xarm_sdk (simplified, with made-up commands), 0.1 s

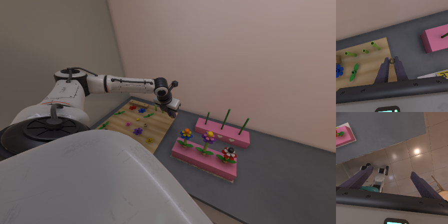R 365 -246 340, 0 0 -100, 0 -100 0, 128. L 481 468 81, 39 14 -91, 33 -94 0, 19. Base. Head 51 40. Camera 123 66 551, 48 60 -64, 78 -63 0
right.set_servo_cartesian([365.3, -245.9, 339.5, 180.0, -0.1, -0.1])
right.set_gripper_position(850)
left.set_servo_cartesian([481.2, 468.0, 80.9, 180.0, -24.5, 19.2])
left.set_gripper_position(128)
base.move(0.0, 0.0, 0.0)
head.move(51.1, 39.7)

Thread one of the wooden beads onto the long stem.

right.set_servo_cartesian([365.5, -246.0, 339.3, 180.0, 0.0, -0.1])
left.set_servo_cartesian([506.1, 431.4, 115.0, 180.0, -24.5, 16.2])
left.set_gripper_position(0)
